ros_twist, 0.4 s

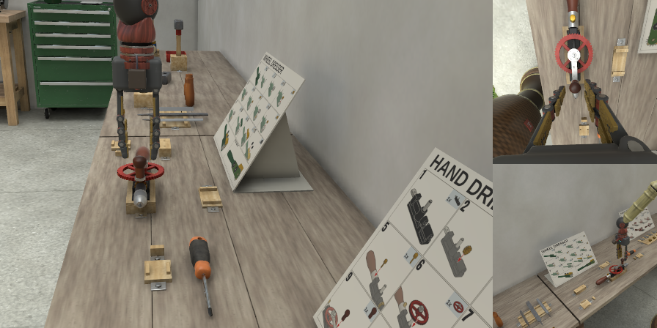R 513 151 918, -1 -2 -100, 94 -35 -1, 42. Base. Camera 174 -823 1255, 49 80 -34, 86 -51 4

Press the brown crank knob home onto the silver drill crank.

twist: {linear: {x: -0.057, y: 0.021, z: 0.214}, angular: {x: 0.00, y: 0.00, z: 0.00}}
gripper: {position: 0.042}
cmd_vel: {linear: {x: 0.000, y: 0.000}, angular: {z: 0.000}}
